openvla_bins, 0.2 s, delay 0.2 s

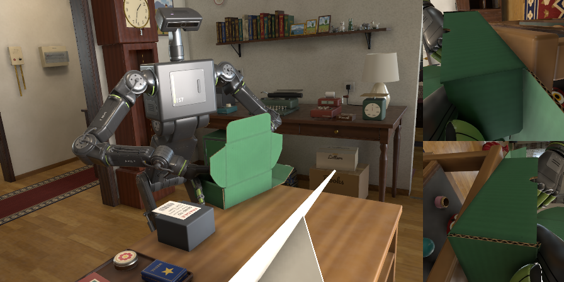R 17 186 1155, 54 76 -36, 75 -25 61, 53, tips 9 -16 120, 20 49 125, 3 55 128, -12 55 121, -28 57 109. L 183 140 1272, 52 71 -47, 79 -19 59, 0, tips 15 -37 124, 21 -49 125, 4 -50 124, -13 -49 122, -27 -50 109. Base. Camera 490, -7 -97 -25

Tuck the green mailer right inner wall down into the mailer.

128 128 128 128 128 128 145 128 128 128 128 128 128 128 127 128 128 128 128 128 128 128 128 128 128 128 128 128 1 128 128 128 128 128 128 128 128 128 128 128 128 128 128 128 128 128 128
